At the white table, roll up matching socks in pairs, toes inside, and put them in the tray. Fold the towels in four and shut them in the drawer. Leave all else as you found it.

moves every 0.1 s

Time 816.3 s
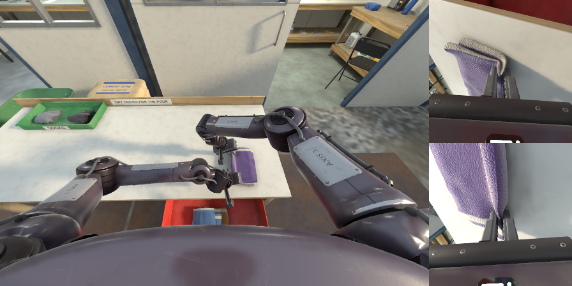C555 R524669351547587518412547501009e543568306 L524668314542584534411545501009e417598288 E500554

Re497498500 Le498520480
Le498525474
L499502498e500524472
Le502523471
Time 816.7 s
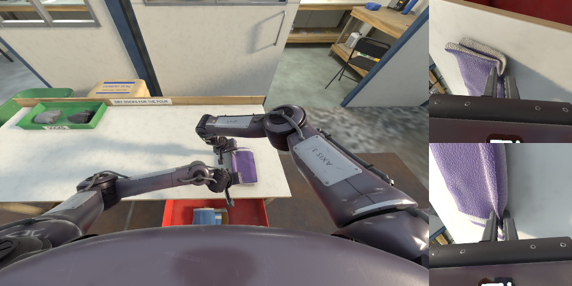C555 R524669351547587518412547501009e543567306 L524668314542584534411545501008e416607278 E500554

Le504522470
Le506521469
Le508519469
Le510517470
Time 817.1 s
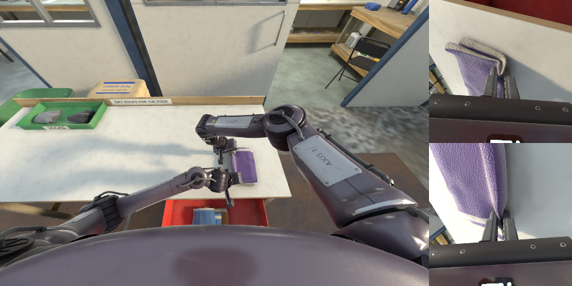C555 R524669351547587518412547501009e543567306 L524668314542584534411545501008e418616264 E500554

Le511515470
Le513514469
Le515513470
Le514510473
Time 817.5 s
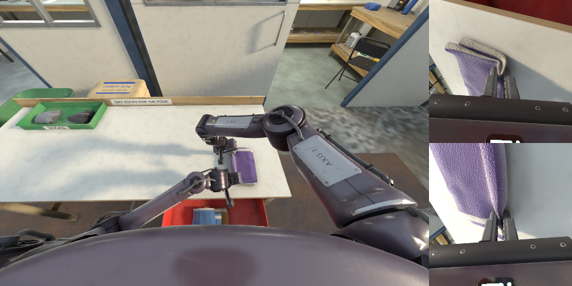C555 R524669351547587518412547501009e542567306 L524668314542584534411545501008e423622251 E500554

R501497499500501501500 L500500499
R502494499500500502500 L501496499500500500500
R504489499500500502500 L502491499
R505484499500500503500 L504487499499500499500
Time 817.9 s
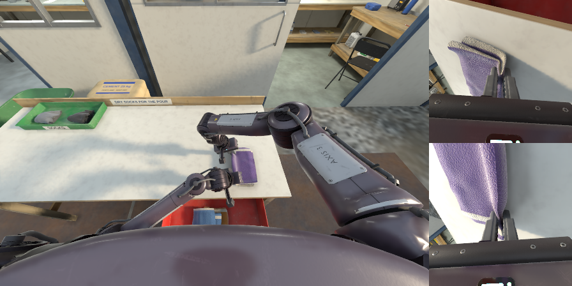C555 R525667351545588517411545501008e546565307 L525666313542584534411545501008e426623247 E500554

R507481499500500503500 L506483499
R508480498500500503500 L507480498500500499500
R508478497500500503500e516480503 L508479497
R509476496500500503500e517474502 L510478496
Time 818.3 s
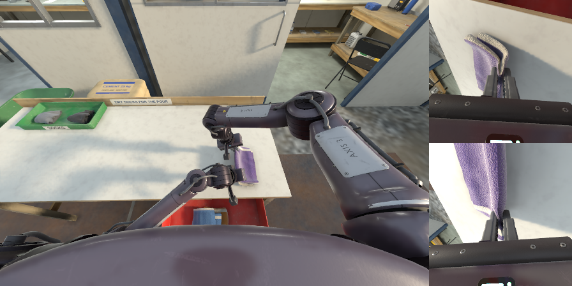C555 R528658350540590518409541501008e554557309 L527658313543584534411546500008e431624245 E500554

R511476495499500504500e521476501 L511476495
R512476494499500505500e525480499 L511475494500500501500e513503498
R511475493500500505500e524478497 L511475493e522502499
R511476491500500504500e521476496 L512476492500500501500e523502498
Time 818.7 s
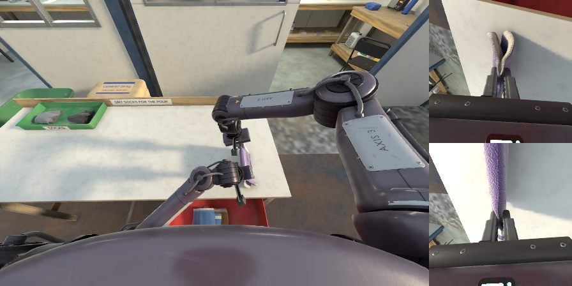C555 R533647348534592517406535500008e565546308 L532648311542584534411545500008e438625245 E500554

R509479487500500503500e518480495 L509479488500500501500
R506482483500500502500e514482495 L506483482500500501500
R503487477500500502500e510482495 L504487477
R501490474e510487495 L502490474
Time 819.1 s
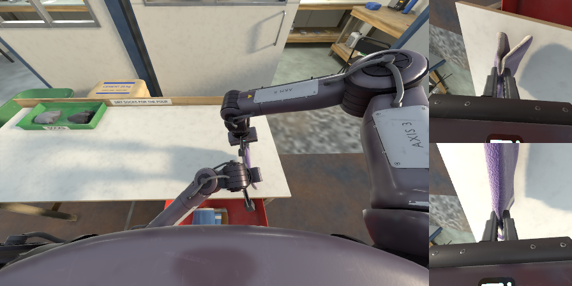C555 R536640341531593517405531500008e572537306 L535640304541585534410543500008e442625244 E500554

R501491473e509492496 L501492473
R501492476500500501500e507492496 L501493475
R500495482e509498497 L501494482
R500497488e509508499 L500496488
